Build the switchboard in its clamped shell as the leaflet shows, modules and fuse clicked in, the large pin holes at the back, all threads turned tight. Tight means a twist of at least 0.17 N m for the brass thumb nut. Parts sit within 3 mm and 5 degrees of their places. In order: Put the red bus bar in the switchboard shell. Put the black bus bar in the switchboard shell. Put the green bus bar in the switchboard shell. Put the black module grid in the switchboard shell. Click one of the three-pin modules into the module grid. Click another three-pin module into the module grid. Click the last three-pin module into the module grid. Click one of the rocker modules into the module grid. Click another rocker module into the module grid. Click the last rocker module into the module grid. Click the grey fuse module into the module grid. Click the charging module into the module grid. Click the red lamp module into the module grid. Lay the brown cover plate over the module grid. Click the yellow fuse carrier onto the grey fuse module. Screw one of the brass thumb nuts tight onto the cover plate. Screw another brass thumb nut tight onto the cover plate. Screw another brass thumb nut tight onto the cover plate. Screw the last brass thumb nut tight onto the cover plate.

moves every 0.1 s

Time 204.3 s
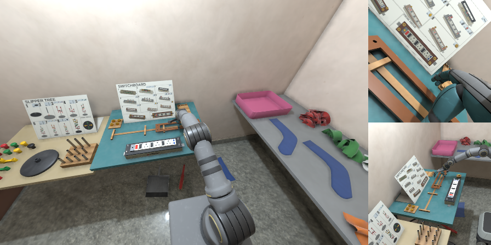C544 R486668414499600504482496598081t513483600i518595601m503596602e510590317 E490544

R501512501500499500500t500503501i500498501m500499500
R501516501t500501501i500499501m500499501
R501514500
R501509500
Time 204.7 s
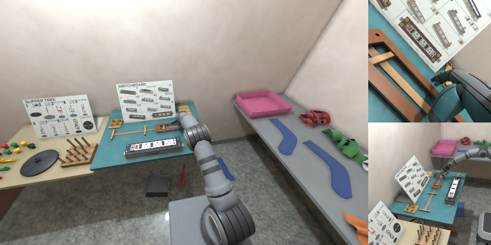C544 R486673414499600504481496598081t512484601i518594602m503595603e511593318 E490544

hold
hold
Rt500504502i500495503m500497502
Rt500509504i500489504m500491503
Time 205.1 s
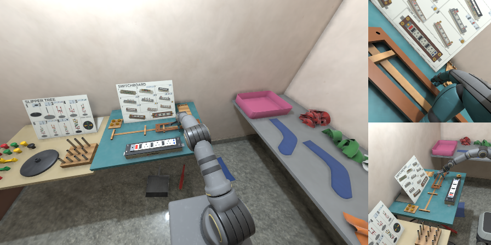C544 R486674414499600504481496598081t512486601i518592603m503593604e511593319 E490544

Rt500512503i500486503m500487502
Rt500512502m500488501
Rt500502501i500502500m500501500
Rt500506502i500501501m500503500
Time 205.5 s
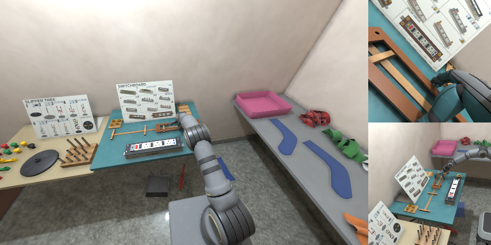C544 R486674414499600504481496598081t512491603i518587605m503586605e511593319 E490544

Rt500510503i500497502m500501501
Ri500492503m500498501
Rt501511503i499491503m500495501
Rm500495500
hold
Rm500497500
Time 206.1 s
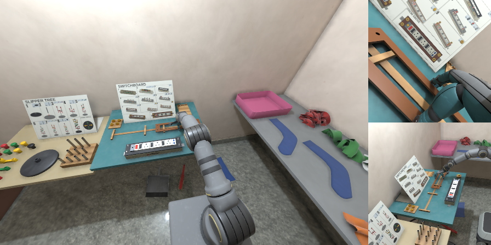C544 R486673414499600504481495598081t513491604i517587605m503586606e511593319 E490544

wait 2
Rt500506501i500496501m500499500
Rt500501500i500501500m500499500
Rt500499500m500501500
Rt500498499i500502499m500502500
